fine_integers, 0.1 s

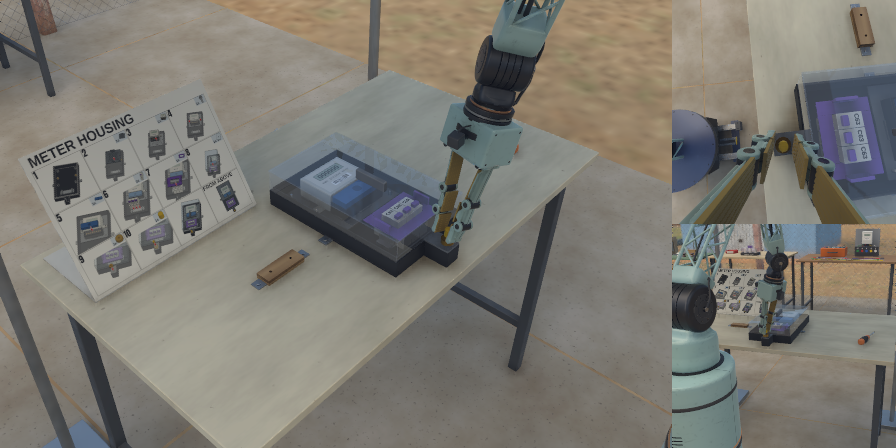R 648 -2 90, 7 23 -97, 97 -26 0, 30. Camera 82 963 966, 52 -58 -62, -74 -67 0
64762,-203,8952,-23663,-18147,-2917,3014

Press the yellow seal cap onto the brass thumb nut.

64834,-133,9752,-23660,-18144,-2924,3016
